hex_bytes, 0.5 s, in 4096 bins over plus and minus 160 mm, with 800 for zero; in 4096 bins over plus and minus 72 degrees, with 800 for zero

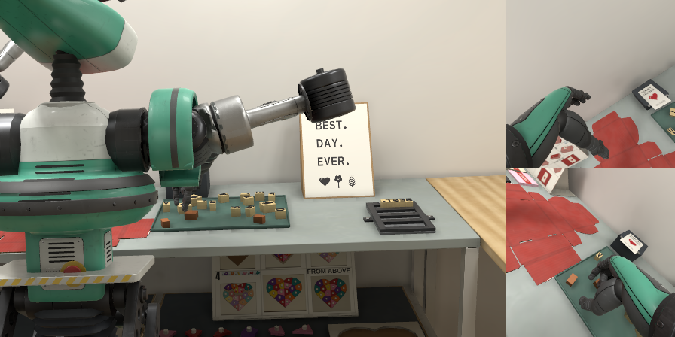R -197 487 1599, -18 98 -10, -45 1 89, 23, tips 15 20 125, 16 74 125, 6 43 74, -10 41 66, -22 39 59. L -406 150 1785, 0 100 0, -1 0 -100, 96, tips 15 12 123, 21 -106 124, 4 -106 125, -13 -107 122, -28 -104 102. Base. Camera 551, -1 25 97, 100 4 0

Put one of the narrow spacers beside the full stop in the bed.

95A8AD92A7CB8F58AFC18800800800800800800800800800800800800800800800800800800800800800000800800800800800800800800800800800800800800800800800800
